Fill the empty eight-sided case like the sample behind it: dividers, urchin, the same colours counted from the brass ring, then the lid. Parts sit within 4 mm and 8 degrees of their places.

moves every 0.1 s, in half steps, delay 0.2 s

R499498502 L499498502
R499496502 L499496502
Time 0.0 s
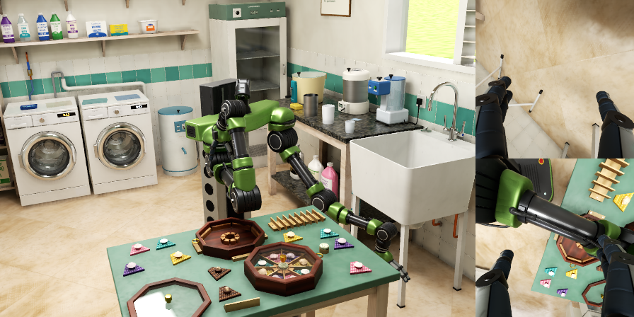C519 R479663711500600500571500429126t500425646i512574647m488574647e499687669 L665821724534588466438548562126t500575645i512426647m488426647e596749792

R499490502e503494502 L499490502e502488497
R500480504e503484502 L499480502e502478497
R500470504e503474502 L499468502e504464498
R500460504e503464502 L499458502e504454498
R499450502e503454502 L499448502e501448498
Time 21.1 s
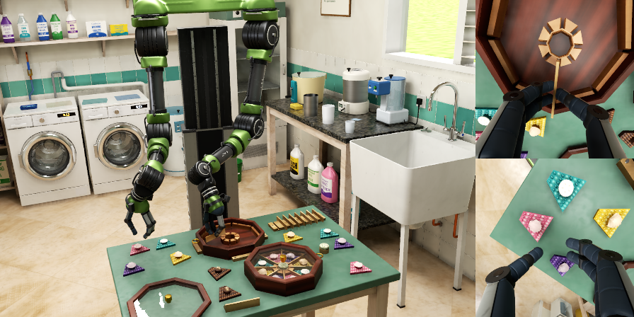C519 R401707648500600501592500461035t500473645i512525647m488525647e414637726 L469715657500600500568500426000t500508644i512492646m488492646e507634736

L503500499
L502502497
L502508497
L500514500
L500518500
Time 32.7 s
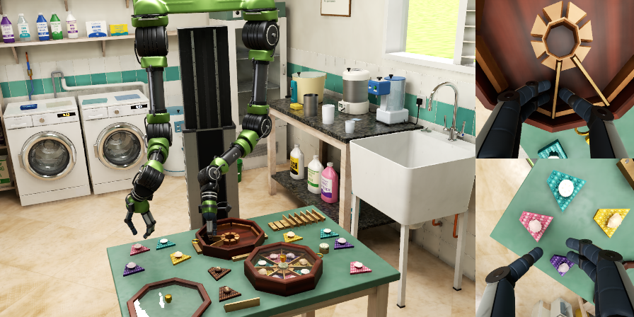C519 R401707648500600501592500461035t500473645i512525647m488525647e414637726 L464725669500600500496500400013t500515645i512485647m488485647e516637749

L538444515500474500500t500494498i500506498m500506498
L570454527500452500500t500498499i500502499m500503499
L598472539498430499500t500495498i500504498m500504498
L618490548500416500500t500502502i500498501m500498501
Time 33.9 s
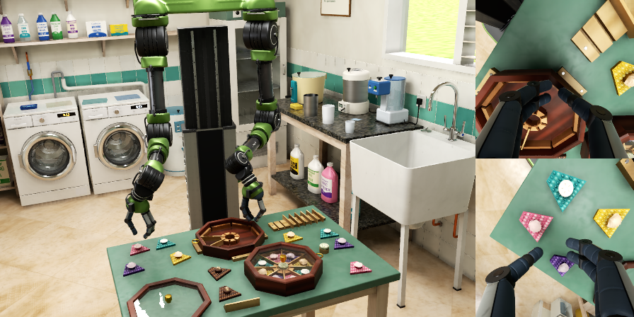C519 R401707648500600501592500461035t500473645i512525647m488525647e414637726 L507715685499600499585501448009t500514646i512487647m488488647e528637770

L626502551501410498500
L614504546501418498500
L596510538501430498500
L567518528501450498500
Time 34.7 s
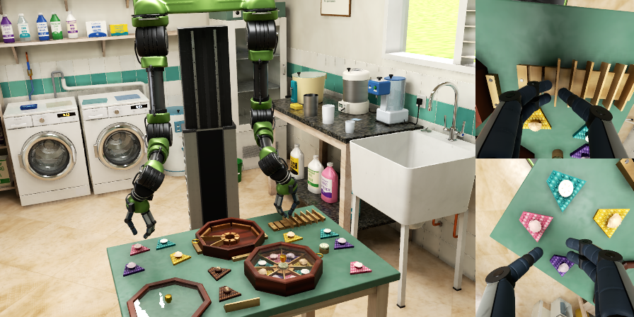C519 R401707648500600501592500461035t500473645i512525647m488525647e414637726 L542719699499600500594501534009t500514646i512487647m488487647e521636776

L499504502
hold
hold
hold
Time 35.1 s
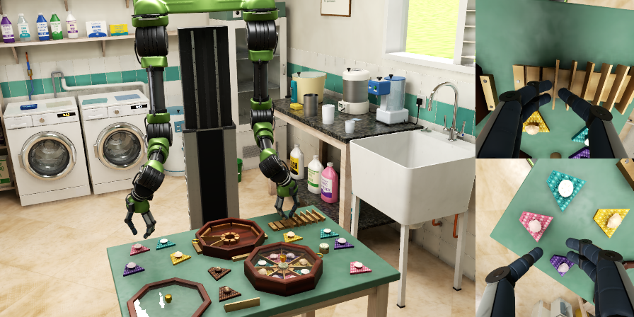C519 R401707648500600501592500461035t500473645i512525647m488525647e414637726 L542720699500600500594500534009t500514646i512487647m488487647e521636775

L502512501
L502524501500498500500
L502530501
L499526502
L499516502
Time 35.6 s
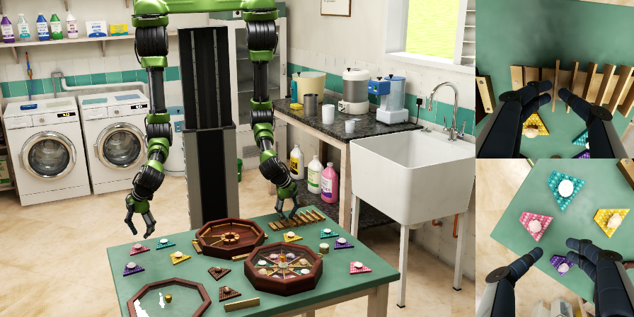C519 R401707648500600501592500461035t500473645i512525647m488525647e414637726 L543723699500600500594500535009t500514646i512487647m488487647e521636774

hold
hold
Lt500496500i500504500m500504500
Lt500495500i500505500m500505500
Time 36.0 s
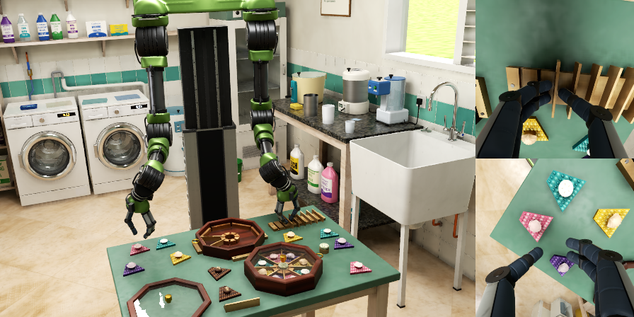C519 R401707648500600501592500461035t500473645i512525647m488525647e414637726 L543725699500600500594500535009t500514646i512487647m488487647e521636773

Lt500495500i500505500m500505500
Lt500495500i500505500m500505500
L499502502t500497499i500502499m500502499
Lt500492496i500505497m500506497
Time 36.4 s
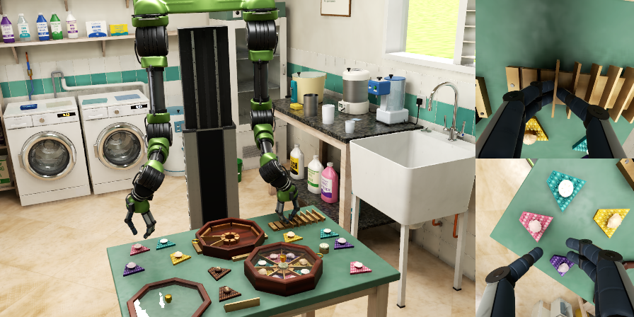C519 R401707648500600501592500461035t500473645i512525647m488525647e414637726 L543725699500600500594500535002t500511646i512491647m488491647e521636773

Lt500487493i500509495m500510495
Lt500486493i500511495m500511495
L501498503
L501482503
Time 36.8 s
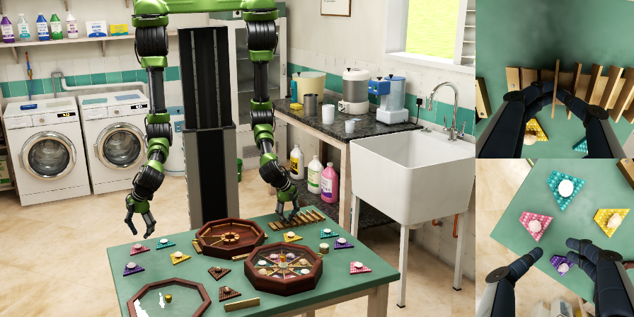C519 R401707648500600501592500461035t500473645i512525647m488525647e414637726 L543726699500600500594500535000t500509645i512492646m488493646e521636773

L498460499
L489436491500502500500
L473424482500506500500
L446440461500510500500
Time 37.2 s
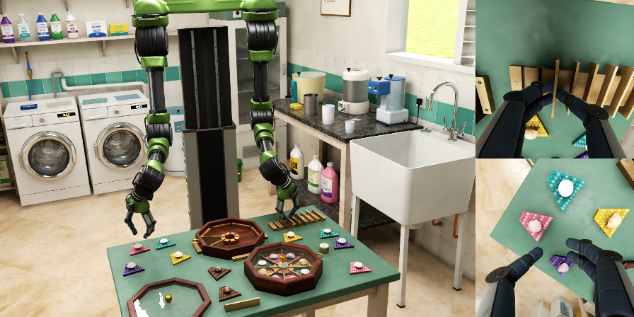C519 R401707648500600501592500461035t500473645i512525647m488525647e414637726 L542722699500600500594500535000t500508645i512492646m488493646e521636774

L420466439500514500500
L402486422500518500500
L396494416500520500500
L395496418499520502500
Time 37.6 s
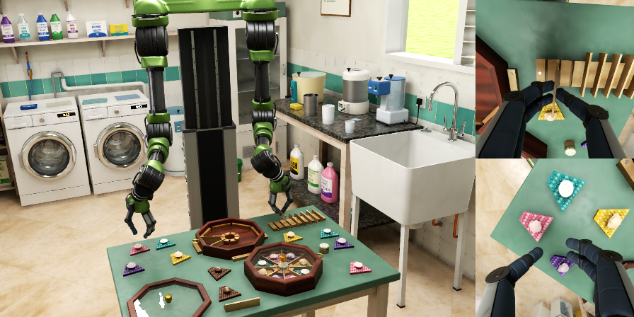C519 R401707648500600500592500461035t500473645i512525647m488525647e414637726 L533713691500600500596500529000t500508645i512492646m488493646e523637772

L396496420499520502500
L396496420501520503500
L394496419501520503500
L394496419499520502500
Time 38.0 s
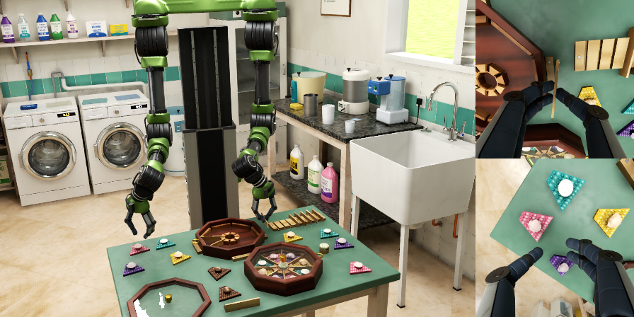C519 R401707648500600501592500461035t500473645i512525647m488525647e414637726 L515712677501600500599500517000t500508645i512492646m488493646e522638757

L394498419499520502500
L398498421500518500500
L403498424500518500500
L417500435499516502500
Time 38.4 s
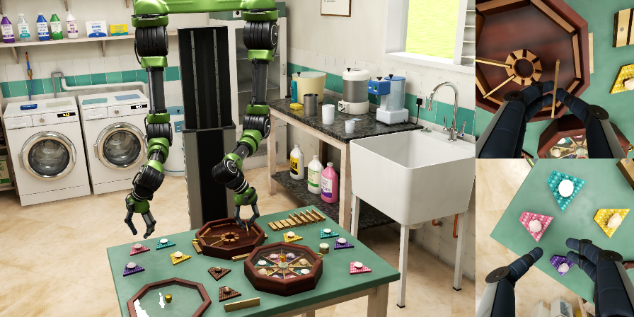C519 R401707648500600501592500461035t500473645i512525647m488525647e414637726 L499712664500600500600500507000t500508645i512492646m488493646e515636740

L434504450499512502500
L460510470499508502500
L480514486
L495514497
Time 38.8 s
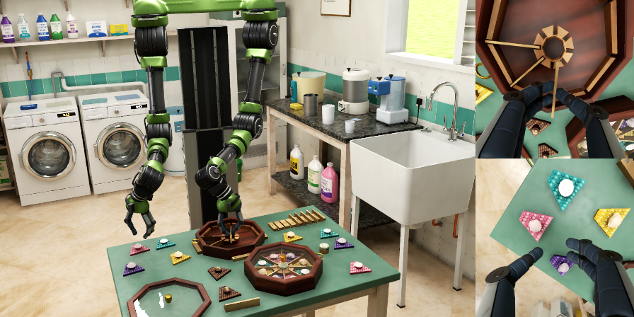C519 R401707648500600501592500461035t500473645i512525647m488525647e414637726 L483713651500600500600500497000t500508645i512492646m488493646e505631726

L502510501
hold
hold
hold
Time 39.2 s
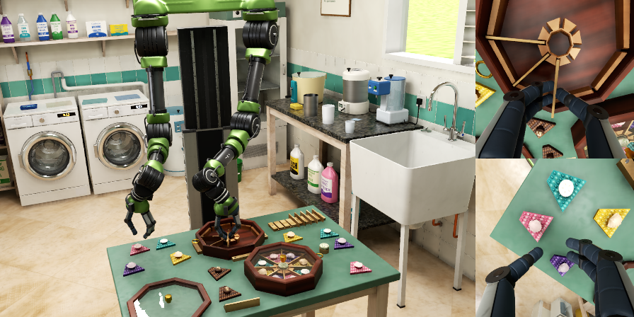C519 R401707648500600501592500461035t500473645i512525647m488525647e414637726 L481715650500600500600500496000t500508645i512492646m488493646e503629722

hold
hold
hold
L502498504
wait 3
L502506501
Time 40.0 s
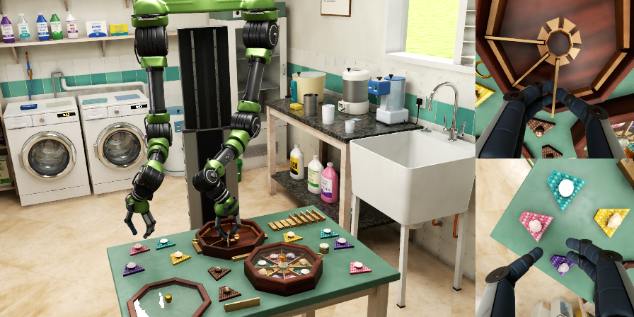C519 R401707648500600501592500461035t500473645i512525647m488525647e414637726 L482715650500600500600500496000t500508645i512492646m488493646e503629722

L502514501
L501520498
L501522498
L501526498
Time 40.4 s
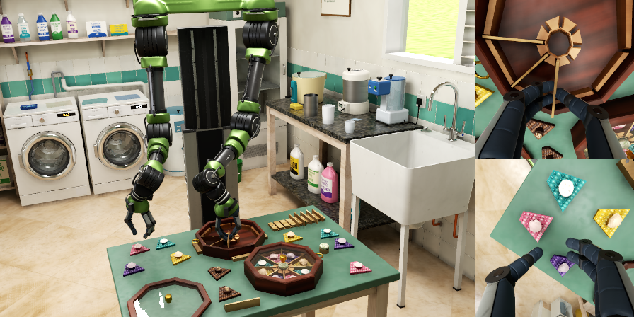C519 R401707648500600501592500461035t500473645i512525647m488525647e414637726 L482716650500600500600500496000t500508645i512492646m488493646e503629722

L502530501
L502532501t500488494i500511495m500511494
L503532502
L503522502
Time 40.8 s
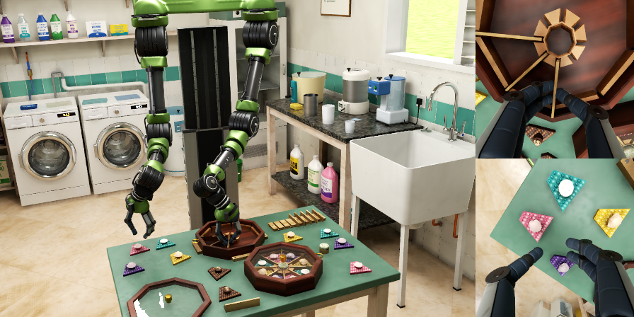C519 R401707648500600501592500461035t500473645i512525647m488525647e414637726 L482721650500600500600500496000t500508645i512492646m488493646e501627719

hold
hold
hold
Lt500491496i500508496m500509496
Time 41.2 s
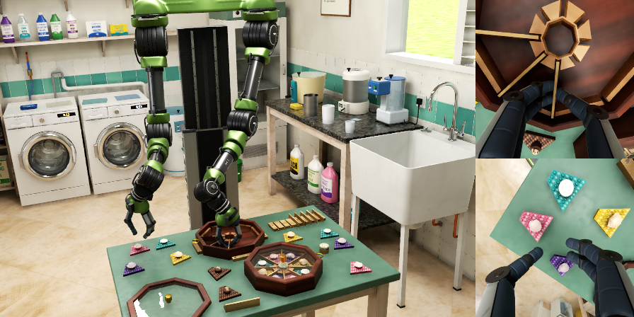C519 R401707648500600501592500461035t500473645i512525647m488525647e414637726 L482725650500600500600500496000t500508644i512492646m488493646e500625716

Lt500497499i500503499m500503499
Lt500501500i500499500m500499500
Lt500502500i500498500m500498500
Lt500503500i500497500m500497500
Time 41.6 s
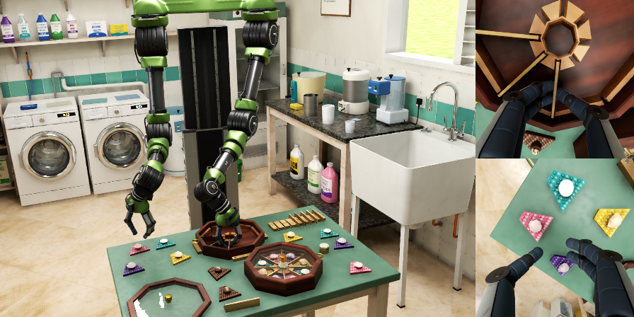C519 R401707648500600501592500461035t500473645i512525647m488525647e414637726 L482725650500600500600500496000t500509645i512492646m488492646e500625716

Lt500503500i500497500m500497500
Li500497500m500497500
Lt500502500i500497500m500497500
L501494503t500502500
L501478503
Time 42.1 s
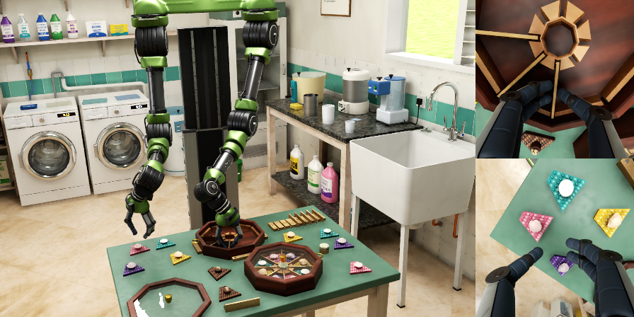C519 R401707648500600501592500461035t500473645i512525647m488525647e414637726 L482725650500600500600500496008t500513645i512488646m488488646e500625716

L504460505
L524448519500496500500t500496499i500503499m500502499
L548446537500492500500t500499501i500501501m500501501
L576462561500488500500t500496498i500503499m500503499
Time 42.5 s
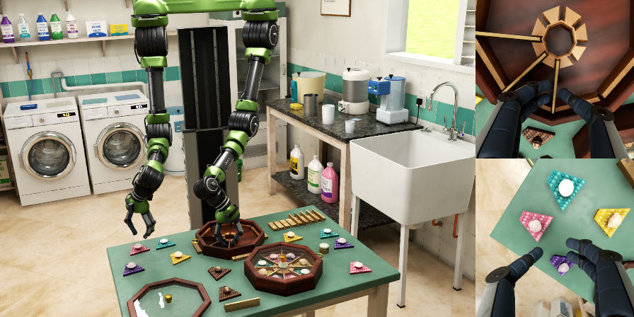C519 R401707648500600501592500461035t500473645i512525647m488525647e414637726 L482721650500600500600500496011t500515645i512486646m488487646e501627718

L596480577500484500500t500501501i500500501m500500501
L608494584500482500500
L613500587500482500500
L612500586500482500500
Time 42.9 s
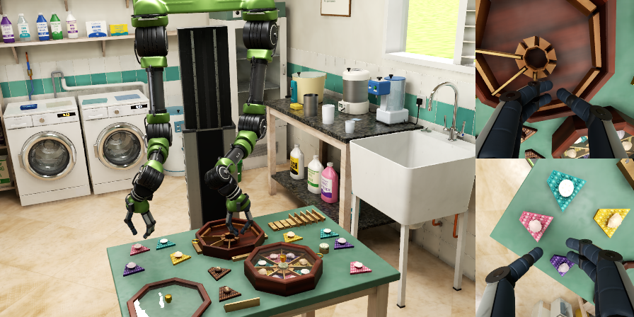C519 R401707648500600501592500461035t500473645i512525647m488525647e414637726 L495715660500600500600500503007t500512645i512488646m488488646e510634732

L611500588501482498500
L609500587501480498500
L611500588501480498500
L612500586500482500500
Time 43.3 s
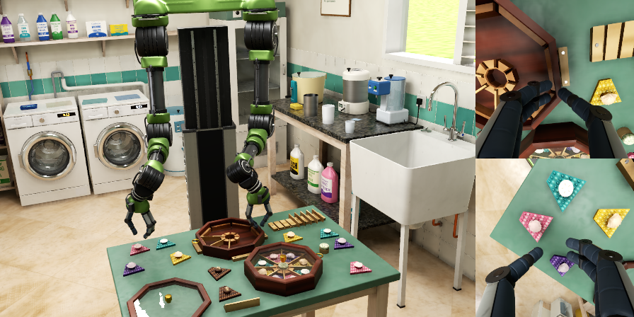C519 R401707648500600501592500461035t500473645i512525647m488525647e414637726 L514715674499600500599501514009t500514646i512488647m488487647e520637750

L612500586500482500500
L608502584499482497500
L603502581499482497500
L590508572499484497500
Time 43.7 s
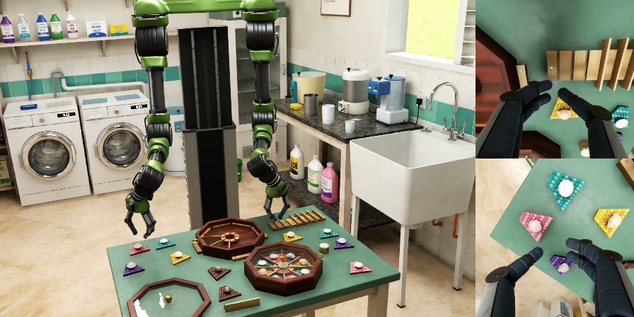C519 R401707648500600501592500461035t500473645i512525647m488525647e414637726 L533715689499600500597501525009t500514646i512488647m488487647e523637766

L572514559501488498500
L545520538501492498500
L522520518
L508518507
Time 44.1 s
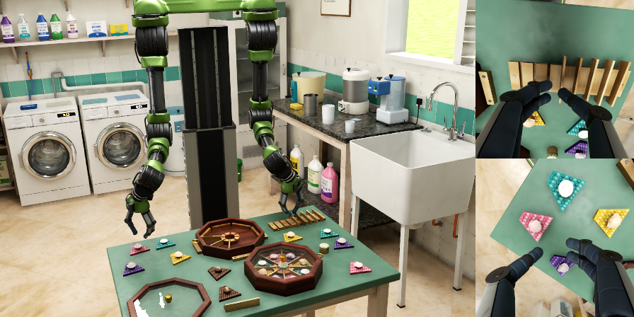C519 R401707648500600500592500461035t500473645i512525647m488525647e414637726 L548717700499600500594501533009t500514646i512488647m488487647e520636776

L501512503
hold
L499502502
hold
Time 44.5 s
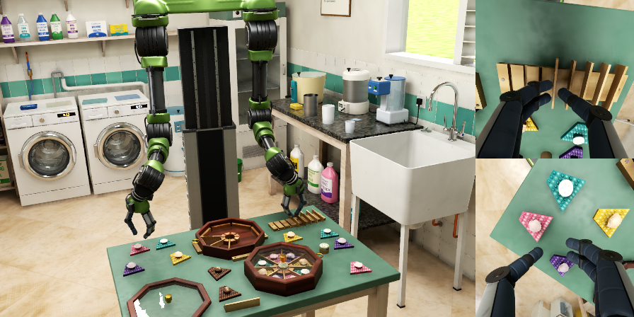C519 R401707648500600501592500461035t500473645i512525647m488525647e414637726 L549720702500600500594500534009t500514646i512488647m488487647e519636776

hold
hold
hold
L500500500
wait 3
L499512502
L499524502
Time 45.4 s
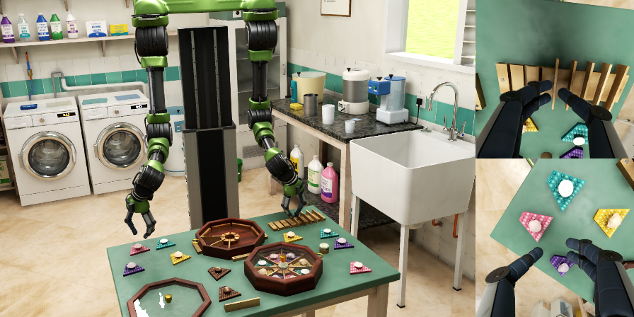C519 R401707648500600501592500461035t500473645i512525647m488525647e414637726 L549720702500600500594500534009t500514646i512488647m488487647e519636776

L499530502
L499526502t500495500i500505500m500505500
L499516502i500506500
Lt500494500i500506500m500506500
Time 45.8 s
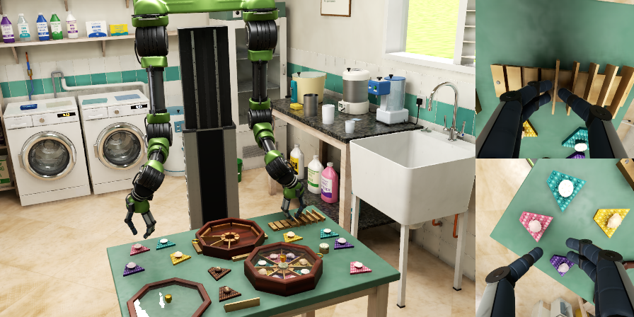C519 R401707648500600501592500461035t500473645i512525647m488525647e414637726 L549724702500600500594500534009t500513646i512488647m488487647e519636775

Lt500499500i500503500
Lt500494497i500505498m500504498
Lt500488494i500509496m500508496
L501498503t500484492i500512494m500511494
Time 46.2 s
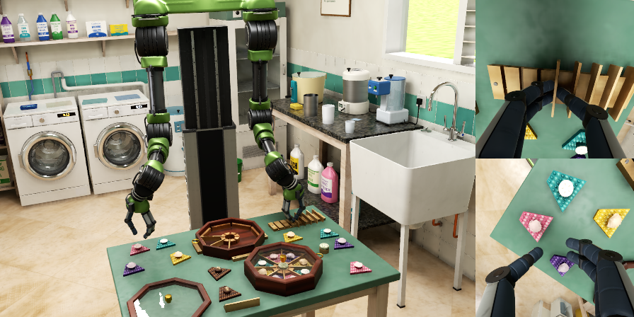C519 R401707648500600500592500461035t500473645i512525647m488525647e414637726 L549725701500600500594500534001t500510646i512492648m488492648e520636774

L505482496497500498500t500486493
L505458487490498497500t500485493i500512494m500511495
L499432474484486495500
L487418462481468496500t500486493
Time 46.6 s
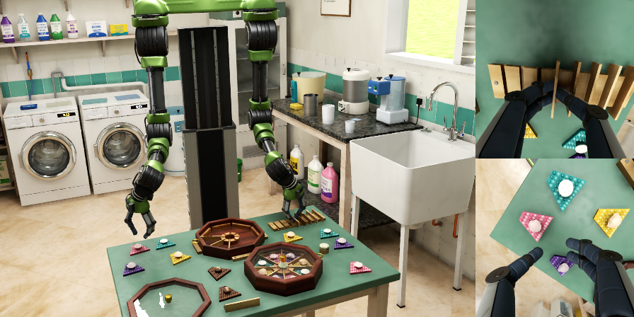C519 R401707648500600501592500461035t500473645i512525647m488525647e414637726 L549724701500600499594500534000t500508645i512493647m488493646e519636774

L459436451478436501500
L434462443476408509500
L413484442476390516500
L405492444480384523500
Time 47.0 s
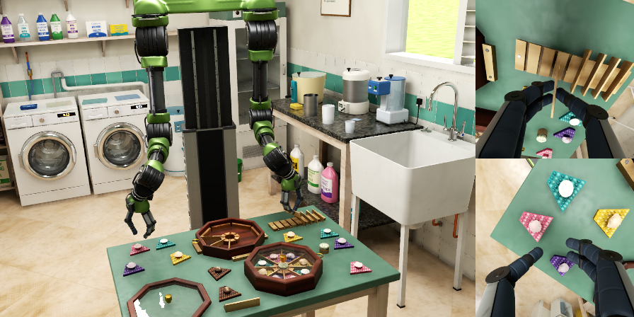C519 R401707648500600500592500461035t500473645i512525647m488525647e414637726 L546712694503599488583504555000t500508645i512493647m488492646e520636775

L397496451485382530500
L394496459489382535500
L391496473497382537500
L392498486504384537500
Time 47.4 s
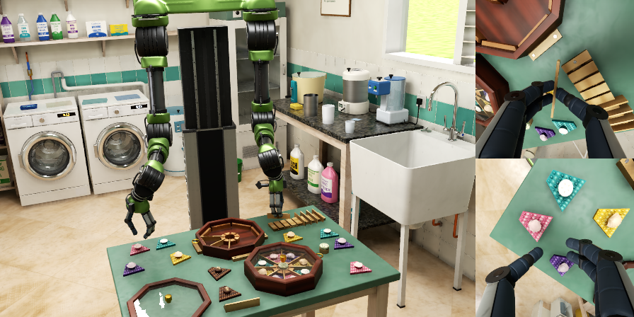C519 R401707648500600501592500461035t500473645i512525647m488525647e414637726 L532711685503598478537519591000t500508645i512493647m488492646e522637766

L394500498512384535500
L396502506516382532500
L402502510519380527500
L404502513521380524500
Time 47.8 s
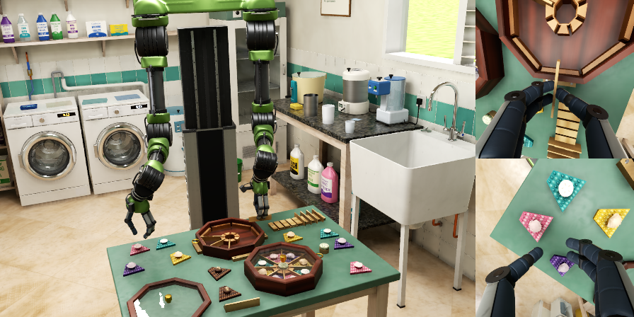C519 R401707648500600501592500461035t500473645i512525647m488525647e414637726 L511711681499598479459518589000t500508645i512493647m488492646e522638761

L409502514522380518500
L412504516522378513500
L417504514519378507500
L418504512517378503500
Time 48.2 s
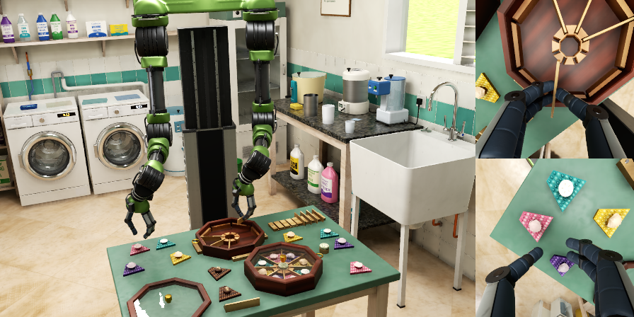C519 R401707648500600501592500461035t500473645i512525647m488525647e414637726 L495711682499600491409503542000t500508645i512493647m488492646e523637764

L417502503511380502500
L417500491503386502500
L425502486499400502500
L438506487496420502500
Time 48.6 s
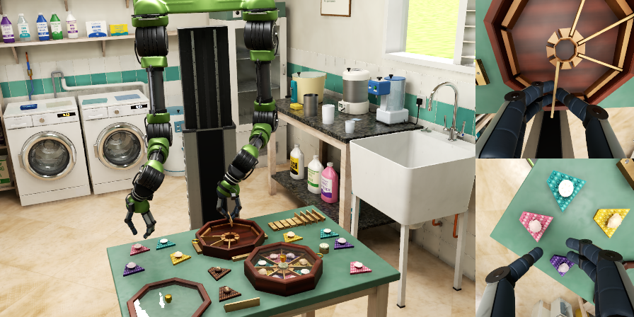C519 R401707648500600501592500461035t500473645i512525647m488525647e414637726 L482712684502600501404502473000t500508645i512493647m488492646e526637768

L458510492498448503500
L477514496498472503500
L491514499
L497512501
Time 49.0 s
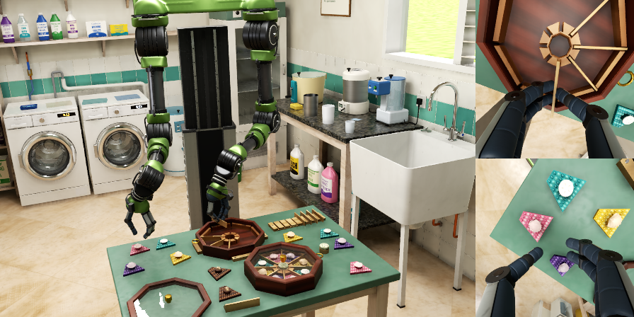C519 R401707648500600501592500461035t500473645i512525647m488525647e414637726 L472713682501600501423501436000t500508645i512493647m488492646e527637766

hold
hold
hold
hold
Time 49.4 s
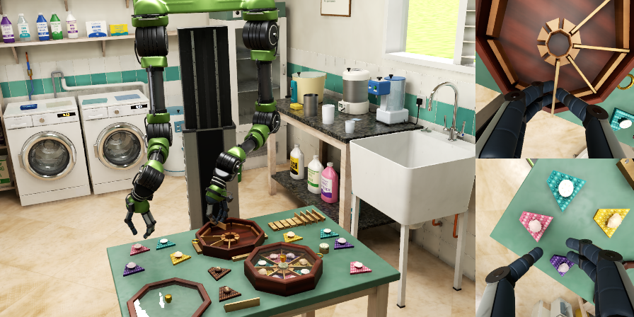C519 R401707648500600501592500461035t500473645i512525647m488525647e414637726 L471715681500600500426500432000t500508645i512493647m488492646e527637765

L500500504500498500500
L500502504
L500508504
L500516504
L500520504
L497522505
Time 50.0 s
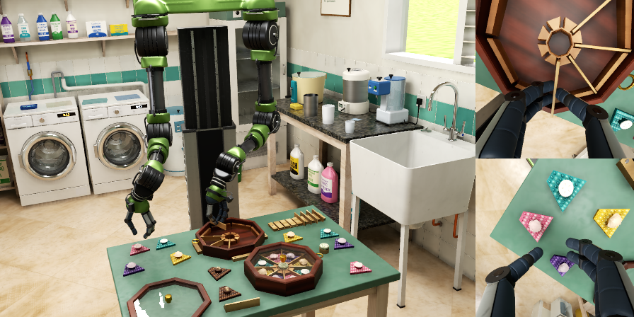C519 R401707648500600501592500461035t500473645i512525647m488525647e414637726 L471715681500600500427500432000t500508645i512493647m488492646e527637765

L497526505
L498528503
L499532502
L500532500
